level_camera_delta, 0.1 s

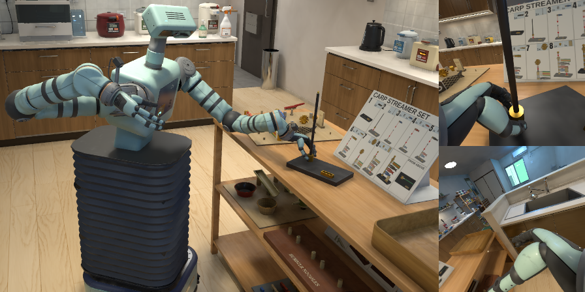R -150 389 1127, 85 39 35, 28 21 -94, 81, tips 13 -10 103, 18 89 104, 3 90 105. L 370 691 1567, 45 80 -40, -66 -1 -75, 30, tips 14 -18 104, 20 -61 105, 5 -60 105. Base. Camera 732, 1 39 92, 100 -3 0

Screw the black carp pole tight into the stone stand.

R500500500 L499502499501494500501t500500500i500501500m500499501 B500500500
